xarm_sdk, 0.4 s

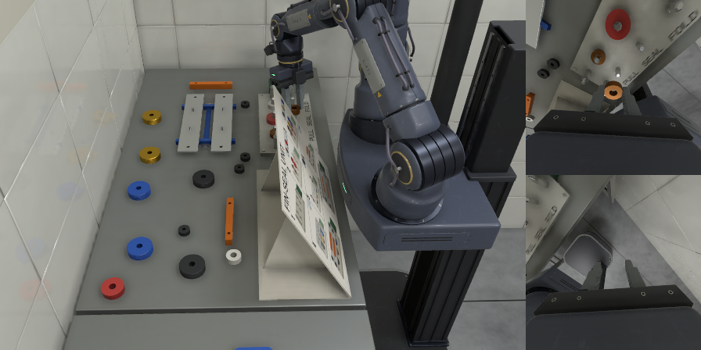R 29 -442 1042, 0 0 -100, -65 -76 0, 43. L 281 -223 976, -10 18 -98, -86 -52 -1, 31. Base. Camera 405 976 1759, -2 -76 -65, -100 3 0
right.set_servo_cartesian([28.8, -442.0, 1042.4, 179.8, -0.2, -40.2])
right.set_gripper_position(332)
left.set_servo_cartesian([281.3, -222.8, 976.2, -179.5, 12.0, -58.8])
left.set_gripper_position(240)
base.move(0.0, 0.0, 0.0)

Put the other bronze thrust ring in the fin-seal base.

right.set_servo_cartesian([29.0, -441.9, 1042.4, 179.8, -0.2, -40.2])
left.set_servo_cartesian([271.0, -226.6, 935.3, -180.0, 12.0, -59.9])
left.set_gripper_position(0)
base.move(0.0, -0.1, 0.0)
